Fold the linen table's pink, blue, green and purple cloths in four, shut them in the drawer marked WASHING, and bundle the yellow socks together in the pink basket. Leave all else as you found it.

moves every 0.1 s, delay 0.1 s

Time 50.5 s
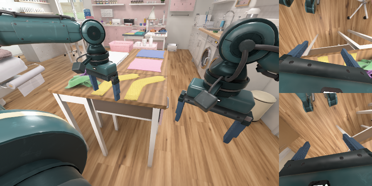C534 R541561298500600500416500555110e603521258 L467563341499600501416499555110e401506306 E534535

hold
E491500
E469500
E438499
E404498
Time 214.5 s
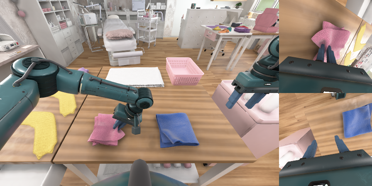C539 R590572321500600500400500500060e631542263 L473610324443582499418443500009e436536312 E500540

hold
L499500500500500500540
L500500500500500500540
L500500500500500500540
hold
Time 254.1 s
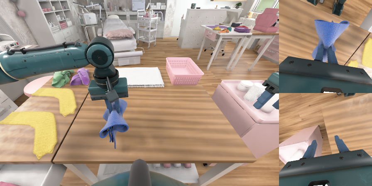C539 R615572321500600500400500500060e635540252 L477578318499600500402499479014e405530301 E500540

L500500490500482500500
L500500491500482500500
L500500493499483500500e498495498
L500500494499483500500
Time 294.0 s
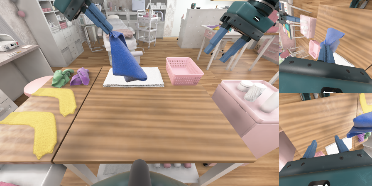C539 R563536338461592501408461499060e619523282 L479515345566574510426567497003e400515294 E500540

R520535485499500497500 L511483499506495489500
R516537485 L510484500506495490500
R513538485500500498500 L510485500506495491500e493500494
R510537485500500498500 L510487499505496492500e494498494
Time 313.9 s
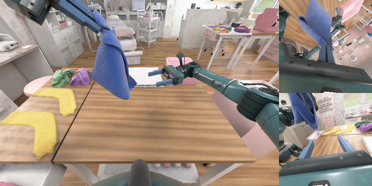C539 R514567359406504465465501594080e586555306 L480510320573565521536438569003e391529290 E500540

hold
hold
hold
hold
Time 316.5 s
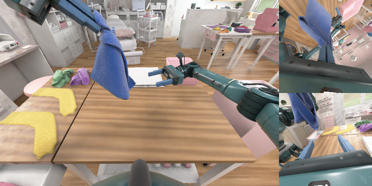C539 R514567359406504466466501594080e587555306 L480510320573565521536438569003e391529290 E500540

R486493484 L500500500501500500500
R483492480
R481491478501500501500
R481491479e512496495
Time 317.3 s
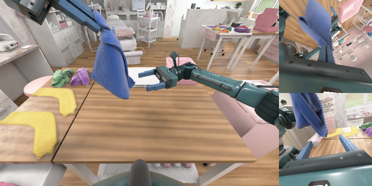C539 R502561345406503466465500594090e596553302 L480510320573565522536437569003e391529290 E500540

hold
hold
R490500497
R479501493
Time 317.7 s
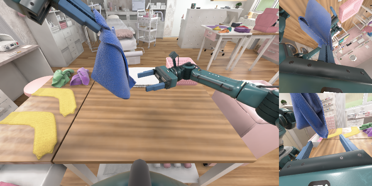C539 R500561344406503466466500594090e596553302 L480510320573565522536437569003e391529290 E500540

R473502491
R476502492
R485501495500500499500
hold
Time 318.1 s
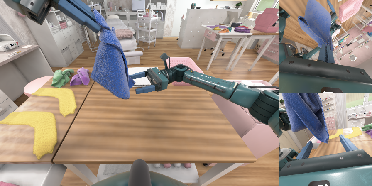C539 R491562341406504465465500594090e593554304 L480510320573565522536437569003e391529290 E500540

hold
hold
hold
R500500500500500500460
R500500500500500500460
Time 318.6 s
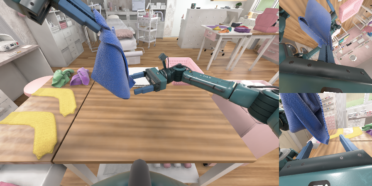C539 R491562340406504465465500594084e593554304 L480510320573565522536437569003e391529290 E500540

R500500500500500500460
R500500500500500500460
R500500500500500500460
R500500500500500500460
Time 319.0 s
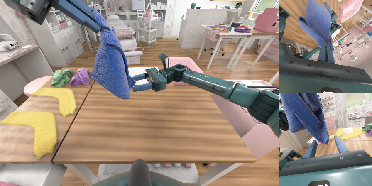C539 R491562340406504465465500594048e593554304 L480510320573565522536437569003e391529290 E500540

R500500500500500500460
R500500500500500500460
hold
hold
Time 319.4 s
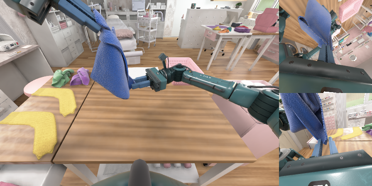C539 R491562340406504465465500594012e593554304 L480510320573565522536437569003e391529290 E500540

hold
hold
hold
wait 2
R505492498500501499500 L499504500
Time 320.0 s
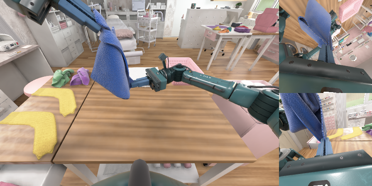C539 R491562340406504465465500594003e593554304 L480510320573565522536437569003e391529290 E500540

R510484497501502497500 L497509500500500499500
R515475495502503495500 L496514499500500498500
R517470493501504494500e523473490 L495517499500500497500
R519467492501505494500e525469487 L494519500500500497500
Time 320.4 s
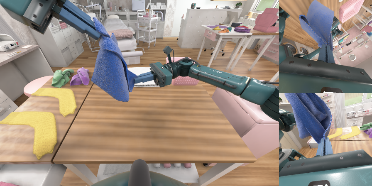C539 R496552338405511470469501595003e601546300 L478516320574563522534436569003e388534287 E500540

R520467492501504494500e522472486 L494518500500500497500
R520467493502504493500 L494518500500500498500
R520467493502504493500 L494519500500500498500
R520467492501505494500 L494520500500500497500
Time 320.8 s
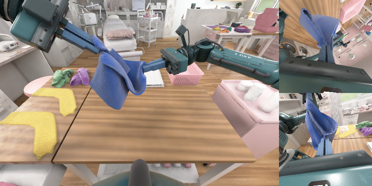C539 R505539335405521476476501597003e609535294 L475524320577561521532435569003e383540282 E500540

R519467492501505494500 L494519500500500497500
R519466493502505493500 L495519500500500497500
R519468493502504493500 L495518500
R515474494501503495500 L495515500500500498500
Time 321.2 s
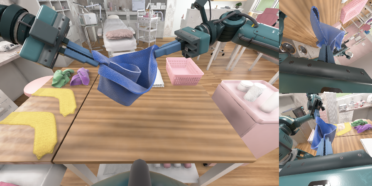C539 R513525332406531484483500599003e615526288 L473532320579558521529434569003e379546276 E500540

R511482496501502497500 L497510500e493503489
R505491498e503492494 L498505500
hold
L500500500
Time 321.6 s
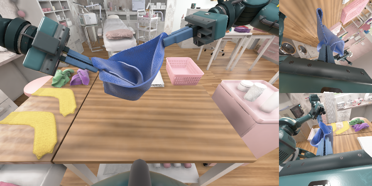C539 R516520331407534486484500599003e616522285 L472535320580557521528434569003e377546273 E500540

hold
R500500500500501500500
hold
hold
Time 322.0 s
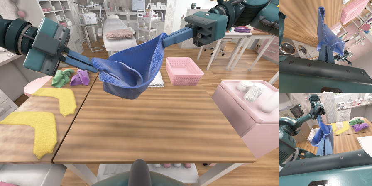C539 R516520331407534486485500599003e616522285 L472535320580557521528434569003e377546273 E500540

hold
hold
hold
hold
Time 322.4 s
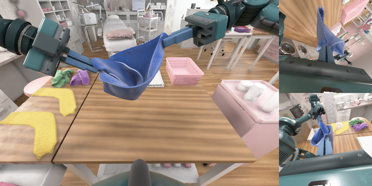C539 R516520331407534486485500599003e616522285 L472535320580557521528434569003e377546273 E500540

L500500500500500499540
R501495499 L500500501500500499540
R501490498 L500500501500500500540
R501484497500501499500 L500501500500500500540
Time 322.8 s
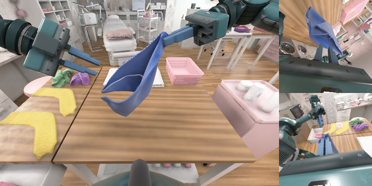C539 R516518330407534486485500599003e616521285 L472535320580556521528434569028e377546273 E500540

R501481496499502498500 L499501500500500500540
R501479495500503497500 L496501500500500500534
R501480496500504495500 L492502499
R501480496500505494500 L487503498
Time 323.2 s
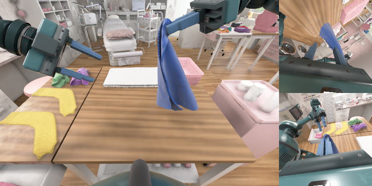C539 R517510328408539490489501599003e616516283 L470535320580556521528434570064e376546271 E500540

R501482495500505494500 L482503497
R501485496501505495500 L479502497
R500487497501504496500 L479503497
R500489497500504496500 L479503497
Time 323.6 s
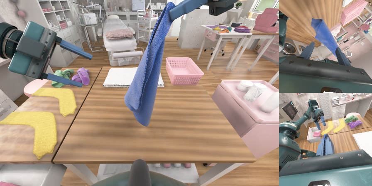C539 R517503327411546496496500600003e615511281 L462537319580556521528434570071e372546263 E500540

R500491497500503496500 L480503497
R500493498500502497500 L484502498
R500495499500502498500 L489501499
L495500500
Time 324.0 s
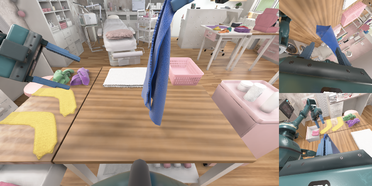C539 R517500326413550499500500600003e614507281 L455538318580556521528434569071e370545256 E500540

hold
L500501500
hold
hold
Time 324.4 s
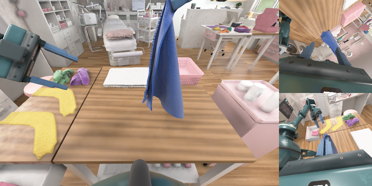C539 R517500326413550500500500600003e614507280 L455538318580556521528434570071e370545255 E500540

hold
hold
hold
hold
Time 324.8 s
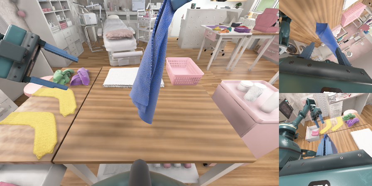C539 R517500326413550500500500600003e614507280 L455538318580556521528434570071e370545256 E500540

hold
hold
hold
hold
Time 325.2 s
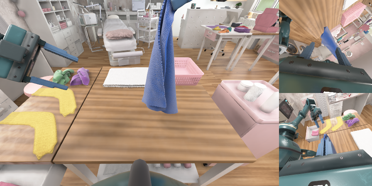C539 R517500326413550500500500600003e614507280 L455538318580556521528434570071e370545256 E500540

hold
hold
hold
hold
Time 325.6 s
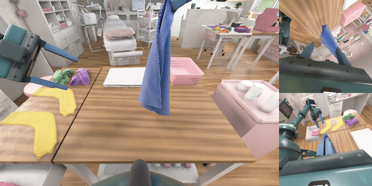C539 R517500326413550500500500600003e614507280 L455538318580556521528434570071e370545256 E500540

hold
hold
hold
hold
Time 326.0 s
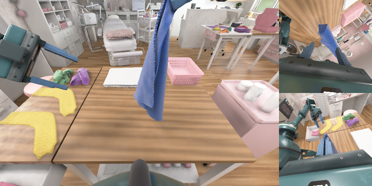C539 R517500326413550500500500600003e614507280 L455538318580556521528434570071e370545256 E500540

hold
hold
hold
hold
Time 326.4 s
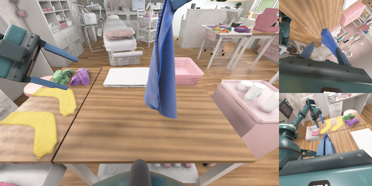C539 R517500326413550500500500600003e614507280 L455538318580556521528434570071e370545256 E500540

hold
hold
hold
hold
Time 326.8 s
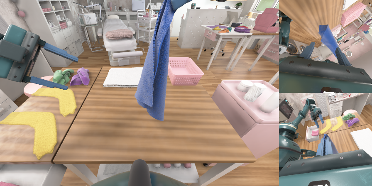C539 R517500326413550500500500600003e614507280 L455538318580556521528434570071e370545256 E500540

hold
hold
hold
hold
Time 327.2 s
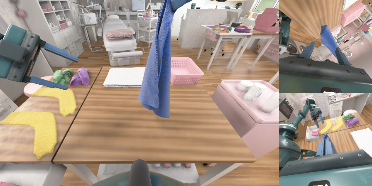C539 R517500326413550500500500600003e614507280 L455538318580556521528434570071e370545256 E500540

hold
hold
hold
hold
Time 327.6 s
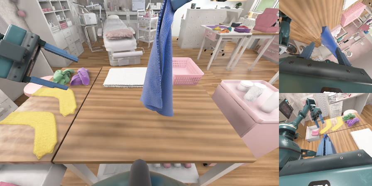C539 R517500326413550500500500600003e614507280 L455538318580556521528434570071e370545256 E500540

hold
hold
hold
hold
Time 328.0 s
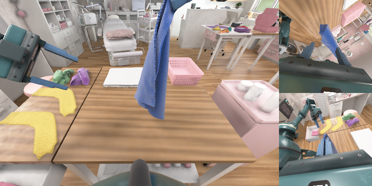C539 R517500326413550500500500600003e614507280 L455538318580556521528434570071e370545256 E500540

hold
hold
hold
hold
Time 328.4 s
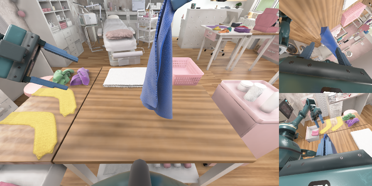C539 R517500326413550500500500600003e614507280 L455538318580556521528434570071e370545256 E500540

hold
hold
hold
hold
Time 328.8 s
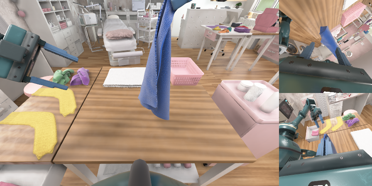C539 R517500326413550500500500600003e614507280 L455538318580556521528434570071e370545256 E500540

hold
hold
hold
hold
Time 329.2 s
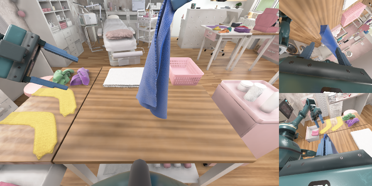C539 R517500326413550500500500600003e614507280 L455538318580556521528434570071e370545256 E500540

hold
hold
hold
hold
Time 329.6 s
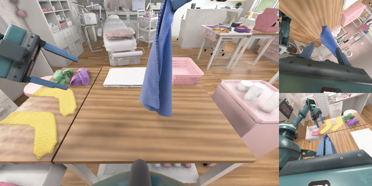C539 R517500326413550500500500600003e614507280 L455538318580556521528434570071e370545256 E500540

hold
hold
hold
hold
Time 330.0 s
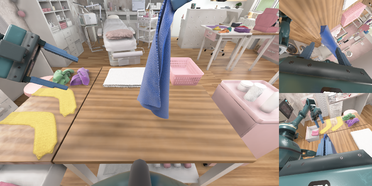C539 R517500326413550500500500600003e614507280 L455538318580556521528434570071e370545256 E500540

hold
hold
hold
hold
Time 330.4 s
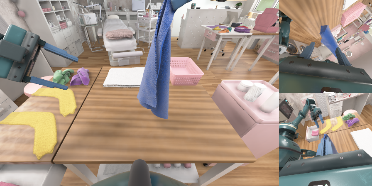C539 R517500326413550500500500600003e614507280 L455538318580556521528434570071e370545256 E500540

hold
hold
hold
hold
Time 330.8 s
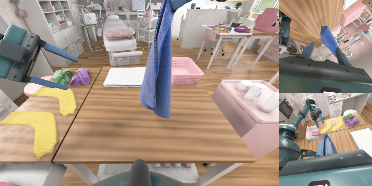C539 R517500326413550500500500600003e614507280 L455538318580556521528434570071e370545256 E500540

hold
hold
hold
hold
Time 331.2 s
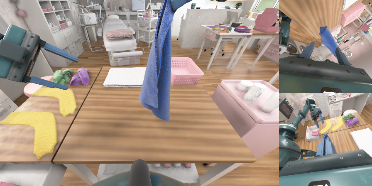C539 R517500326413550500500500600003e614507280 L455538318580556521528434570071e370545256 E500540

hold
hold
hold
hold
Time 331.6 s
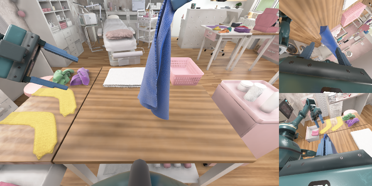C539 R517500326413550500500500600003e614507280 L455538318580556521528434570071e370545256 E500540

hold
hold
hold
hold
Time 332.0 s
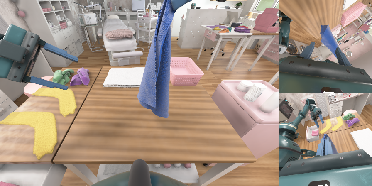C539 R517500326413550500500500600003e614507280 L455538318580556521528434570071e370545256 E500540

hold
hold
hold
hold
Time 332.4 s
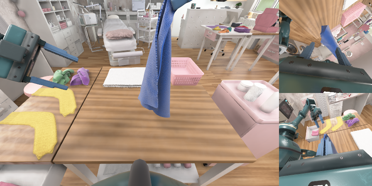C539 R517500326413550500500500600003e614507280 L455538318580556521528434570071e370545256 E500540

hold
hold
hold
hold
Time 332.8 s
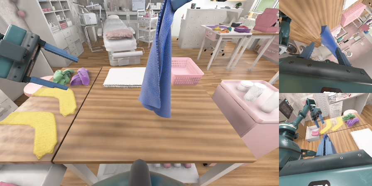C539 R517500326413550500500500600003e614507280 L455538318580556521528434570071e370545256 E500540

hold
hold
hold
hold
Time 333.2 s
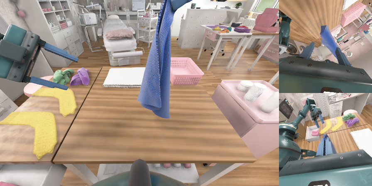C539 R517500326413550500500500600003e614507280 L455538318580556521528434570071e370545256 E500540

hold
hold
hold
hold
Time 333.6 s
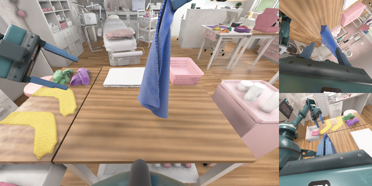C539 R517500326413550500500500600003e614507280 L455538318580556521528434570071e370545256 E500540

hold
hold
hold
hold
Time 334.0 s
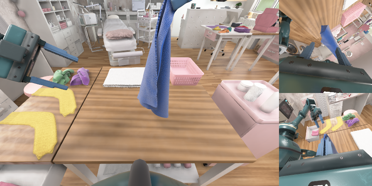C539 R517500326413550500500500600003e614507280 L455538318580556521528434570071e370545256 E500540

hold
hold
hold
hold
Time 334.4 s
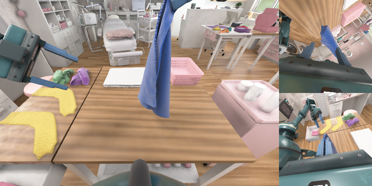C539 R517500326413550500500500600003e614507280 L455538318580556521528434570071e370545256 E500540

hold
hold
hold
hold
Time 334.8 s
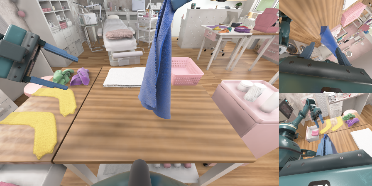C539 R517500326413550500500500600003e614507280 L455538318580556521528434570071e370545256 E500540

hold
hold
hold
hold
